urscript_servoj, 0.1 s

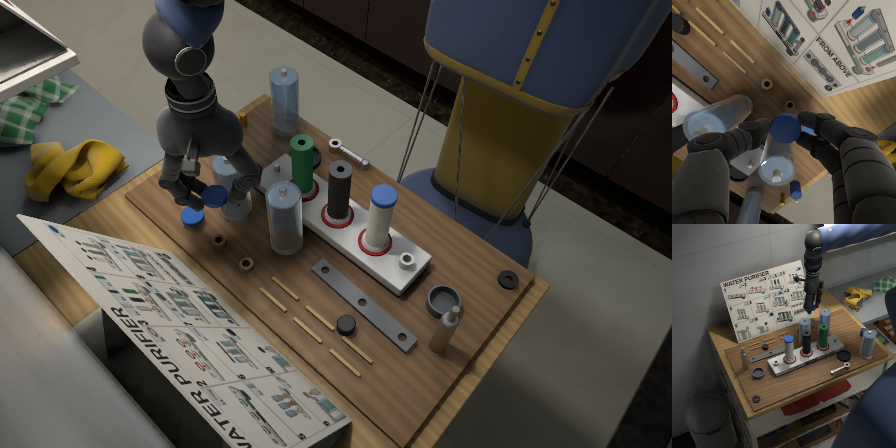R joints 124 31 -127 103 -66 24 -147, 780 -191 150, 1 0 -100, 57 -82 0, 32, tips 0 -28 176, 15 27 178, -15 26 178. Torso joints 573. Camera 1069 230 760, -48 -32 -82, -60 80 4
servoj([2.1727, 0.5366, -2.2094, 1.7997, -1.1575, 0.4171, -2.5589])
rq_move(202)
set_thumb([0.000, -0.028, 0.176])
set_index([0.015, 0.027, 0.178])
set_middle([-0.015, 0.026, 0.178])
set_torso([0.573])

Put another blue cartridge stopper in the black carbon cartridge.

servoj([2.2415, 0.5192, -2.1532, 1.8627, -1.2044, 0.4820, -2.4898])
rq_move(227)
set_thumb([0.000, -0.019, 0.174])
set_index([0.015, 0.018, 0.176])
set_middle([-0.015, 0.019, 0.176])
set_torso([0.574])
